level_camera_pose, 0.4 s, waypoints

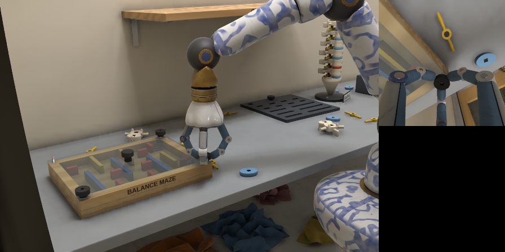R 26 385 899, 0 100 -1, 81 0 -59, 27, tips 0 -22 133, 17 10 133, -19 10 133. Base. Camera 433, -1 32 95, 100 3 0
R507596475500600499581500441027t500500500i500500500m500500500 B500500500

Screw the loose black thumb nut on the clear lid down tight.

R506597475500600499581500441008t500511493i487492490m515493490
